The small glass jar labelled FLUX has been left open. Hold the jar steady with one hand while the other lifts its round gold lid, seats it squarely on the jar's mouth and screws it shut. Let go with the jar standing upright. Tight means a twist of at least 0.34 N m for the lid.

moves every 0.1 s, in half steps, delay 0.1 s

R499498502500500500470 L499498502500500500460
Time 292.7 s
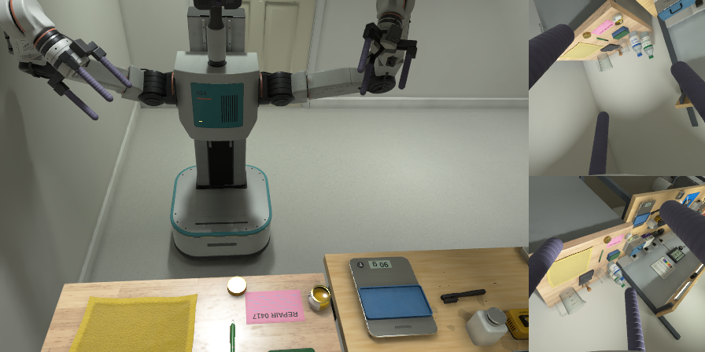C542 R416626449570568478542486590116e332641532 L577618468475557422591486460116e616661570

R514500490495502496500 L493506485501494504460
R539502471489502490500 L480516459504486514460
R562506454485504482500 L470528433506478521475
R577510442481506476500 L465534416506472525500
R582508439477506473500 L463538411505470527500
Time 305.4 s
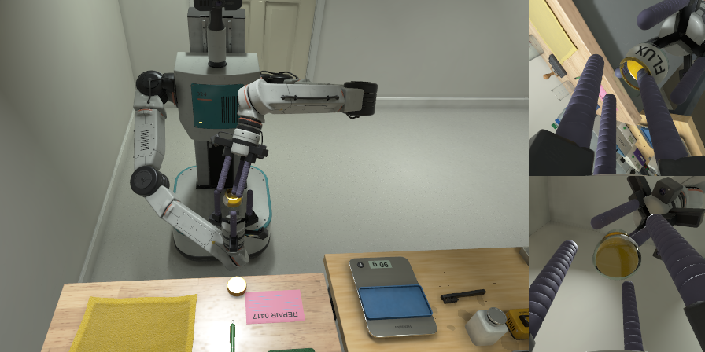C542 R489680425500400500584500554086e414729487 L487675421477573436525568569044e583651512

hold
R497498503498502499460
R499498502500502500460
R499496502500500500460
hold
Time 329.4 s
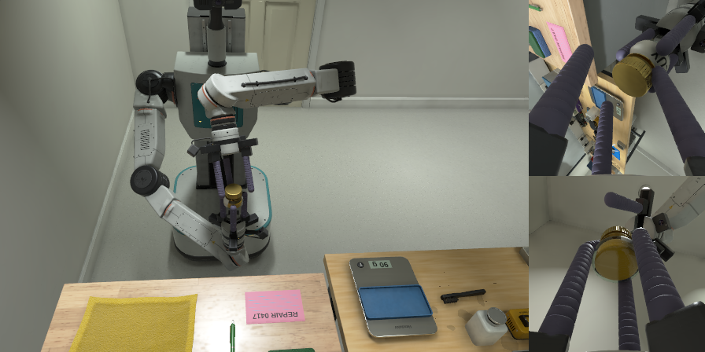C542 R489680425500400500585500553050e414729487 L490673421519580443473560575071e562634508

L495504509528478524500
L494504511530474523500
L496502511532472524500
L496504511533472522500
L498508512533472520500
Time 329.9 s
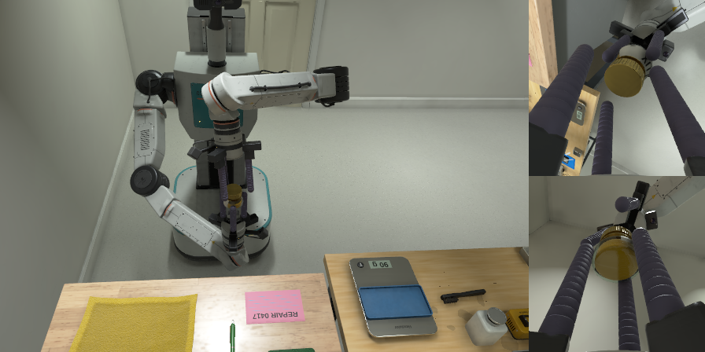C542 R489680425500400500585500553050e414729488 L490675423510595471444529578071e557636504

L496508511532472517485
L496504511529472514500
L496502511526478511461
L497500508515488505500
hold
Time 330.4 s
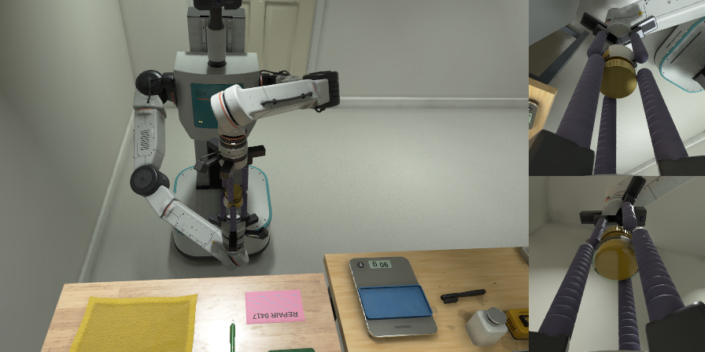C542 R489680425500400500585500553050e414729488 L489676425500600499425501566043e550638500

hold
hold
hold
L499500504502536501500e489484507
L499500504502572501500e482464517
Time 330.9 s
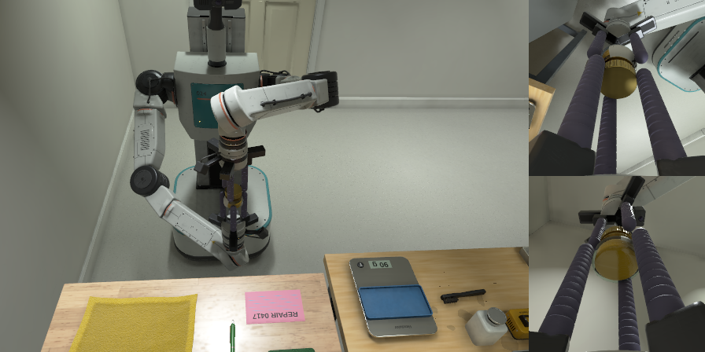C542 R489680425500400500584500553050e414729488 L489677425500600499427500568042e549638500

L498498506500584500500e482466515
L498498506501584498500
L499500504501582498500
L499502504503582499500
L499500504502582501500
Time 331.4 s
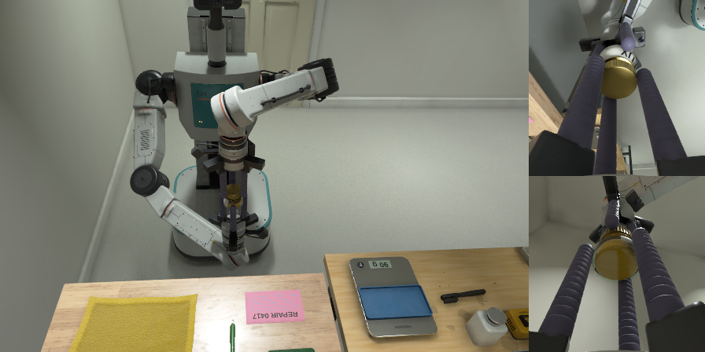C542 R489680425500400500585500553050e414729488 L489677425500600499495501600042e547632503

L498500506500582500500
L498500506500582500500
L499500504501580498500
L499500504501580498500
L499500504501582498500
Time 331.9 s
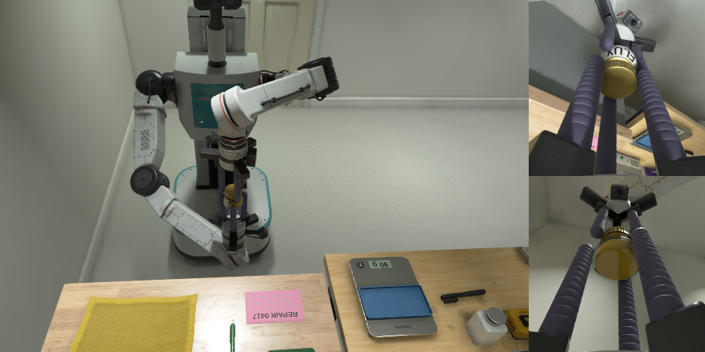C542 R489680425500400500585500553050e414729488 L489677425500600499565501576042e547631504

L501500504500582500500
L501500504500582500500
L499500504501582498500
L499500504501580498500
L499500504501580498500
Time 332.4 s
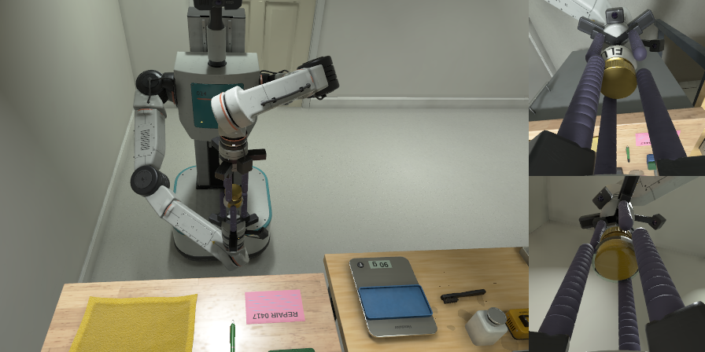C542 R489680425500400500585500553050e414729488 L489677425500600500600500509042e546631504

L499500504500580500500
L499500504500580500500
L499500504501580498500
L499500504501580498500
L499500504500580500500
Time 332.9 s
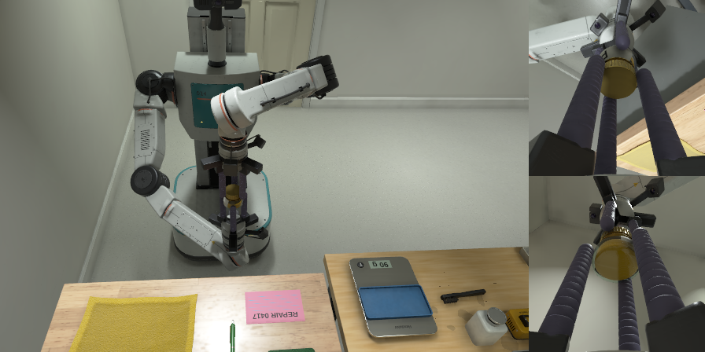C542 R489680425500400500585500553050e414729488 L489677425500600500579500438042e546630504

L499500504500580500500
L499500504500580500500
L499500504500580500500
L499500504500580500500
L499500504500580500500
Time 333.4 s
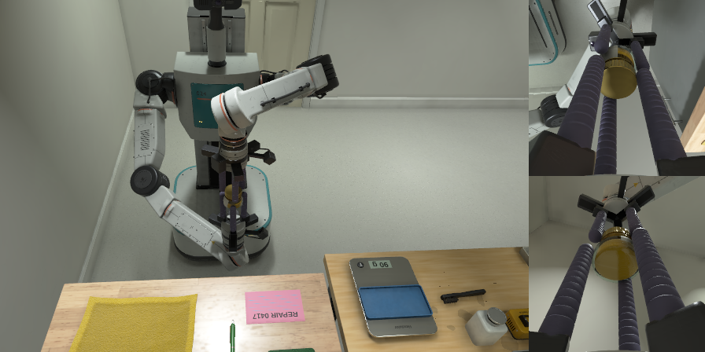C542 R489680425500400500585500553050e414729488 L489677425500600500514500401042e546630504

L499500504500580500500
L499500504500580500500
L499500504500574500500
L499500504500564500500
L499500504500552500500
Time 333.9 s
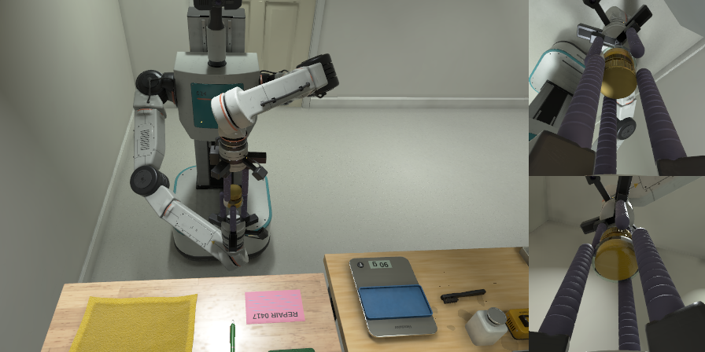C542 R489680425501400500585501552050e414729487 L489677425500600500442500419042e546630505

L499500504500540500500
L499500504500524500500
hold
hold
L499498504502504501531
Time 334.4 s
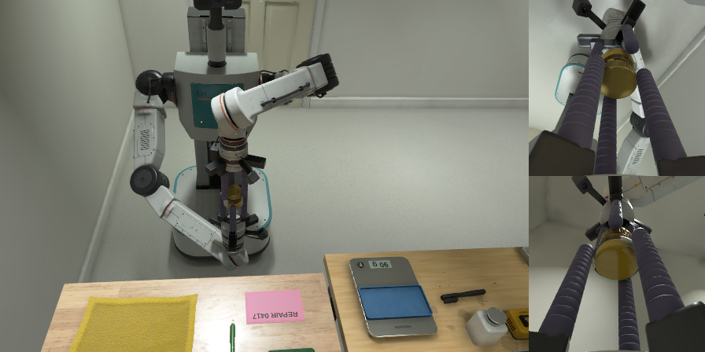C542 R489680425501400500586501552050e414729487 L489677425500600499429500430042e546629505

hold
L498500506500504500500
L499500504
hold
hold
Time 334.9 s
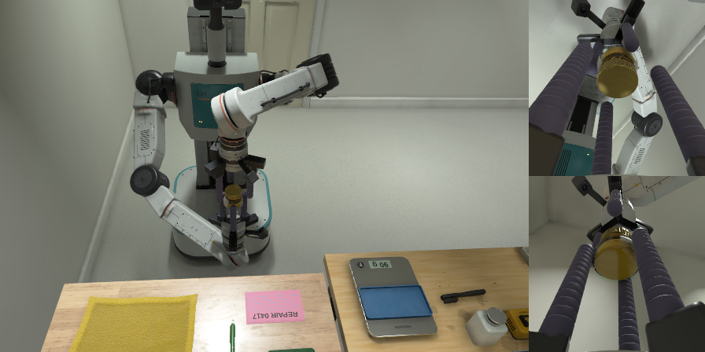C542 R489680425500400500585500553050e414729487 L489677425500600500428500431073e546629505

L499498502498502499500
L498498499485508499500
L499496496471514499500
L500494494462518500500
L498492493458522500500
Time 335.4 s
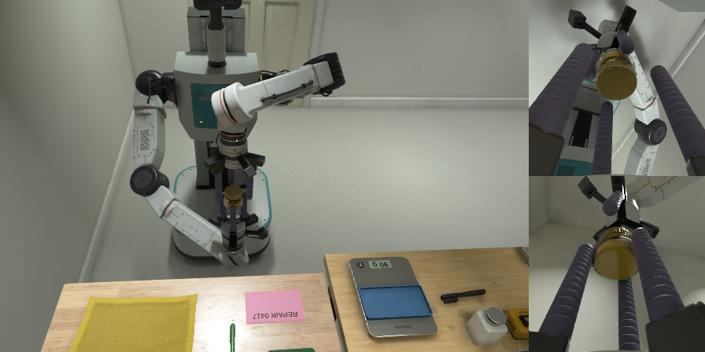C542 R489680425500400500585500553050e414729487 L489677424500599485423491437073e551629507

L498492493456524500500
L496492492454524499500
L496490492454522499500
L496490494456522498500
L495490496460522499500
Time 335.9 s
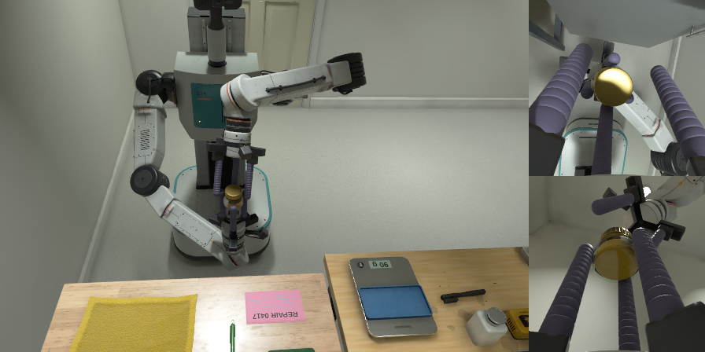C542 R489680425500400500585500553050e414729487 L488675422493584446411470464073e569631514

L495490496464520500468
L496494499477512500500
hold
hold
L497498501
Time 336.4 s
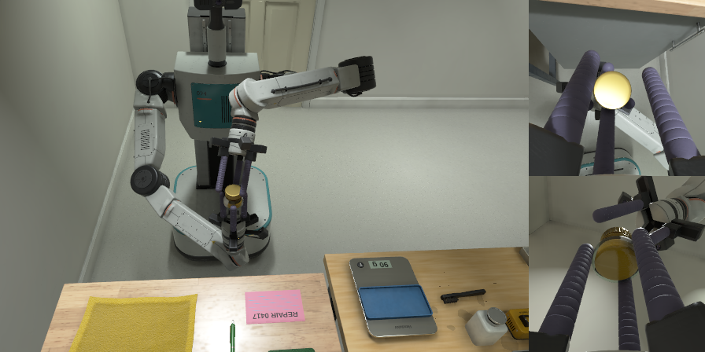C542 R489680425500400500585500553050e414729487 L488674421486570430408464482051e579635519

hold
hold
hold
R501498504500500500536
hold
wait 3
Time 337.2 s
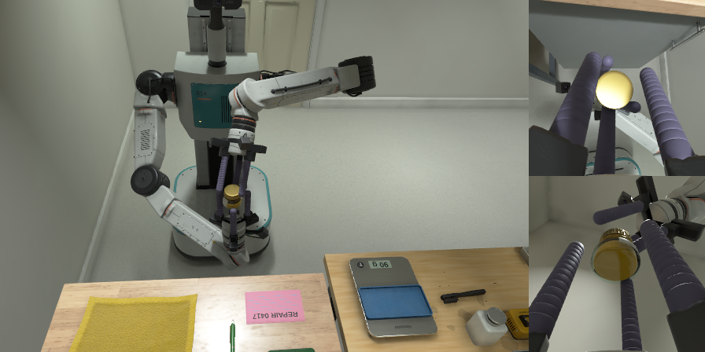C542 R489680425500400499585499553085e414729488 L488674421486571431408464482050e579635519

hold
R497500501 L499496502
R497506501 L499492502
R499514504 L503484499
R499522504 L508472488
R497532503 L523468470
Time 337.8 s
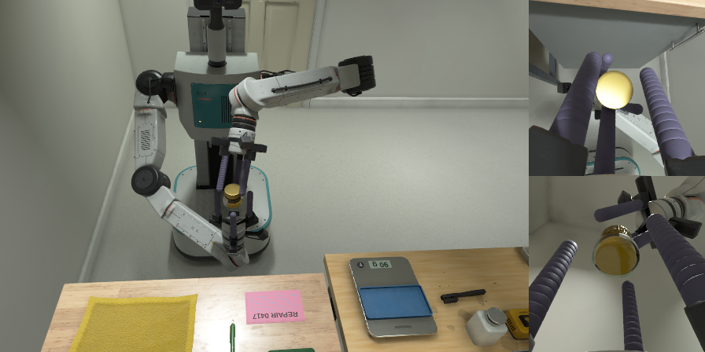C542 R489682425500400500585500553086e415730489 L489672420486571431408464482050e579634519

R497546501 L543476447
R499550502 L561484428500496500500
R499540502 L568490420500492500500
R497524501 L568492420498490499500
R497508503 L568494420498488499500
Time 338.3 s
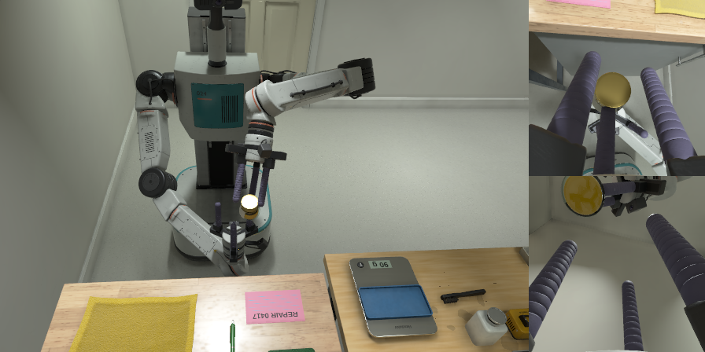C542 R489693425500400500585500553086e420734492 L501668405488571431409465479052e578636517

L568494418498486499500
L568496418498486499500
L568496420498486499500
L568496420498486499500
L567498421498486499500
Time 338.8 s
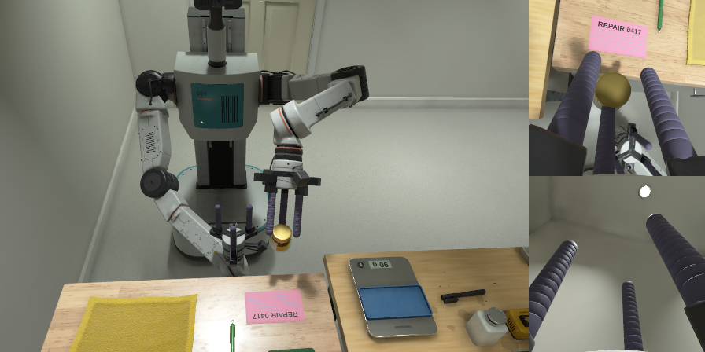C542 R489695425500400499585500553086e420735492 L521667381496571430412465468051e572640510

L561504426498488499500
L557512431496490499500
L551534437
L543552449498496499500
L526554469
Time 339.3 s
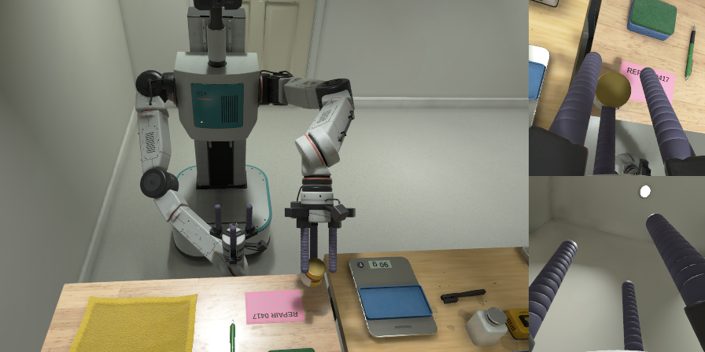C542 R489695425500400499585500553086e420735492 L538671361503571430415464461050e560647499

L508544488
L500528500
L497518503
L497514503
hold
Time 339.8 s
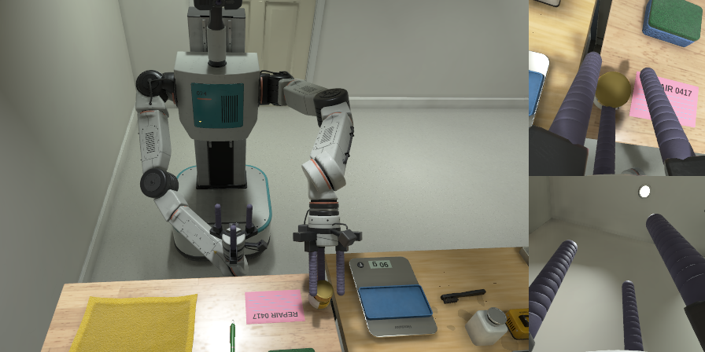C542 R489694425500400500585500553086e420735492 L542681356504570429416464460050e560652497

hold
hold
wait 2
R498500499
hold
hold
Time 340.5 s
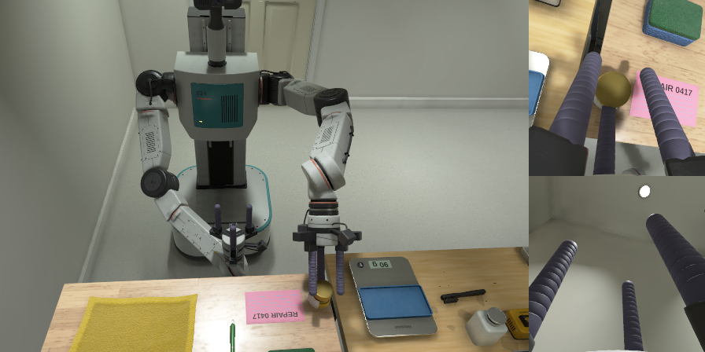C542 R489695425500400500585500553086e421735492 L542681356504570429416464460050e560653497

hold
hold
L498516499502500501526
hold
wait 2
L495488509
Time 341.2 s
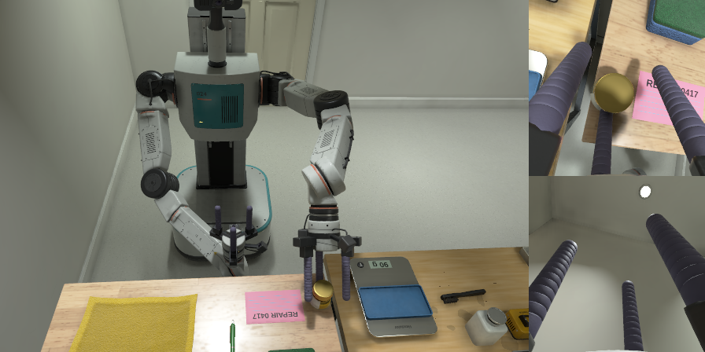C542 R489695424500400499585500553086e421735492 L542684355504571429416464460077e560654496

L495478521
R497498501 L495464539
L496442556
L494426566
L494418568e530464536
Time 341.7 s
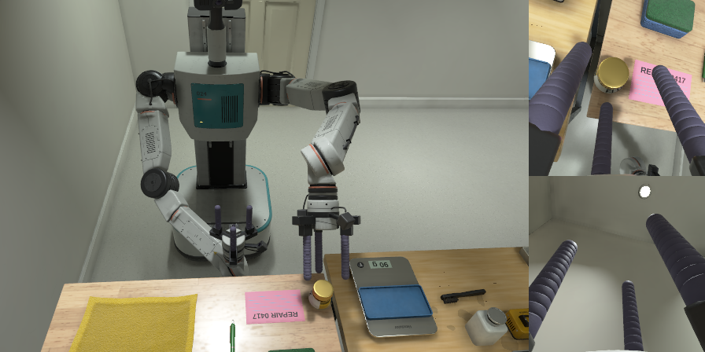C542 R489695425500400500585500553086e421735492 L541674365504570429416464460077e566648502

L494420566
L494436555
L495452540
L497474522
L497490508
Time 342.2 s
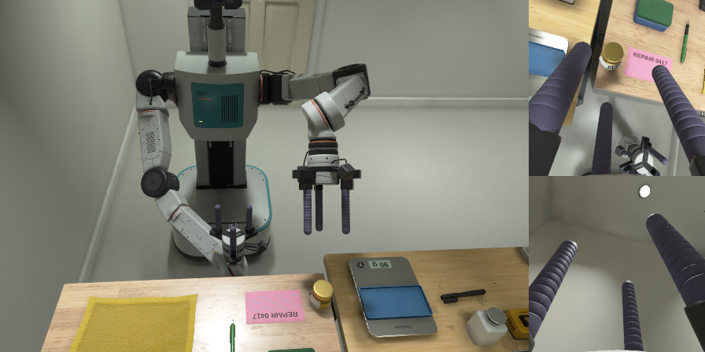C542 R489695425500400500585500553086e421735492 L540657379504570429416464460077e574638512

hold
hold
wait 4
L495496502
hold
hold
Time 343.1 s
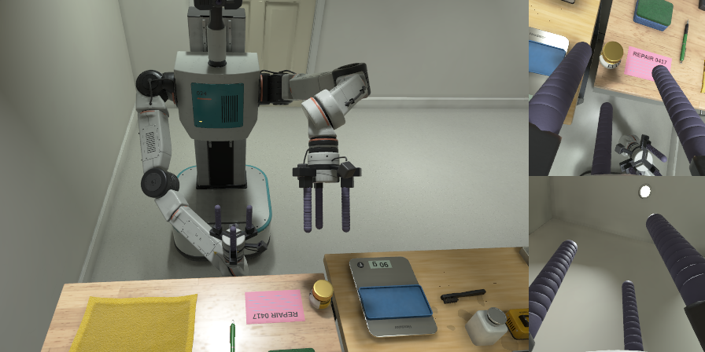C542 R489695425500400500585500553086e421735492 L540657379504571429416464460077e574638512

L499498502
hold
hold
hold
hold
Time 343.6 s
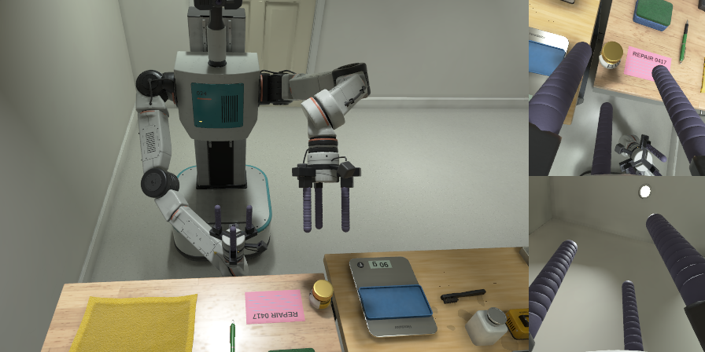C542 R489695425500400500585500553086e421735492 L540657379504571429416464460077e574638512

hold
hold
hold
hold
hold
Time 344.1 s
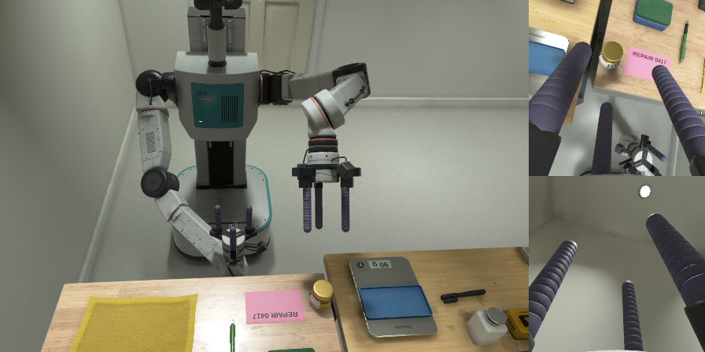C542 R489695425500400500585500553086e421735492 L540657379504571429416464460077e574638512

done
